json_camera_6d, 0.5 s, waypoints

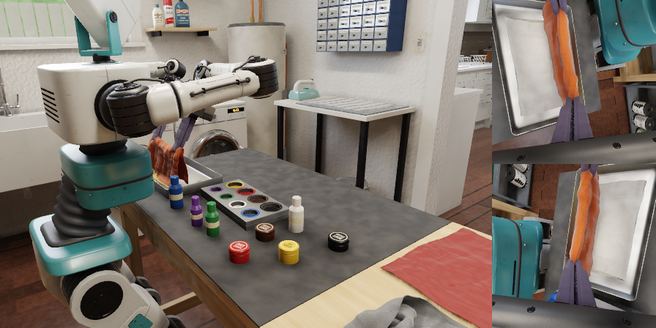R -219 -51 1163, -39 91 14, 75 23 61, 2. L -321 -95 1303, -25 97 -5, -75 -23 -61, 2. Base. Camera 448, -3 -95 -31
{"right": {"position": [-0.219, -0.051, 1.163], "rotation": [-0.527, -0.346, 0.777, 0.753, 0.233, 0.615], "gripper": 0.002}, "left": {"position": [-0.321, -0.095, 1.303], "rotation": [0.607, 0.112, -0.787, -0.755, -0.229, -0.615], "gripper": 0.002}, "base": [0.000, 0.000, 0.000]}

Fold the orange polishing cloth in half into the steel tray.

{"right": {"position": [-0.247, -0.059, 1.141], "rotation": [-0.528, -0.345, 0.776, 0.753, 0.231, 0.616], "gripper": 0.000}, "left": {"position": [-0.349, -0.103, 1.280], "rotation": [0.606, 0.112, -0.787, -0.756, -0.226, -0.614], "gripper": 0.005}, "base": [0.000, 0.000, 0.000]}
